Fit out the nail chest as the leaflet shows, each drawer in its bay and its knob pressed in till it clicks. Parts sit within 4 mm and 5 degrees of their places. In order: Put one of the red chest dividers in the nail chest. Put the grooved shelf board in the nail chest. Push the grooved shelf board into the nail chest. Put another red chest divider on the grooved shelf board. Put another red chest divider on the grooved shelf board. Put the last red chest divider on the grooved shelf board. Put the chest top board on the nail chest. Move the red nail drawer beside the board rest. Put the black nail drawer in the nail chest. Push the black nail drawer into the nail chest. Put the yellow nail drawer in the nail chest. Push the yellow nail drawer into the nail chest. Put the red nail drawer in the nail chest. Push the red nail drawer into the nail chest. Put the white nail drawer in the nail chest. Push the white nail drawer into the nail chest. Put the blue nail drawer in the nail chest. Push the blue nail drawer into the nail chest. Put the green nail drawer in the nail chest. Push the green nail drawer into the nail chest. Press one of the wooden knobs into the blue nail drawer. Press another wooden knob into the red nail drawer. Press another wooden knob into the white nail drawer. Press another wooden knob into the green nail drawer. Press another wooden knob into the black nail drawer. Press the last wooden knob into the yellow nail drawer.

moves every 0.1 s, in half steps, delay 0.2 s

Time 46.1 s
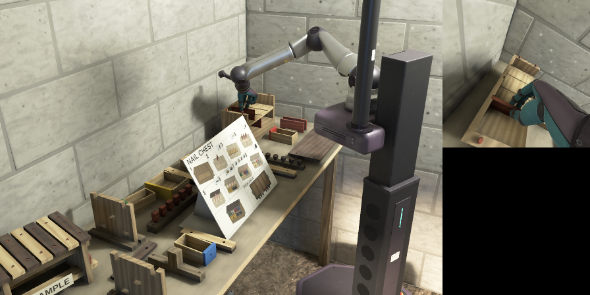C526 R521695760485598513555498583003t514537625i524555626m506556625r490543556l478542551e597612731

Rt501496500i500506500m499506500
Rt501491499i500508500m500509500r500498504l500499502
Rt501494500i500505500m500505501r500499503l501498505
Rt500497500m500501501r500498507l500499504
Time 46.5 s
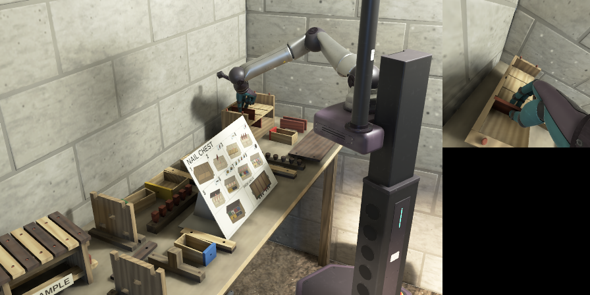C526 R520696760485598514555497583012t514534625i524561626m506561625r490543556l478542551e596612730

Rr500500504
Ri500499500m500499500r500500504l500500502
Rr500500502
Rr500500502
